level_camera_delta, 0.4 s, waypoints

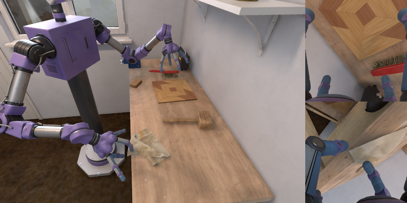R -137 753 496, 71 70 9, 70 -71 9, 50, tips 0 -35 179, 146 0 158, 0 35 179, -146 0 157. L 178 565 1161, 29 93 -22, -94 23 -26, 195, tips 0 110 179, 110 0 179, 0 -110 179, -110 0 179. Camera 754, 1 63 78, 100 -1 0

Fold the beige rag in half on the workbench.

R529500504500500500499t500500500i500500500m500500500r500500500 L500500500i500500500m500500500r500500500
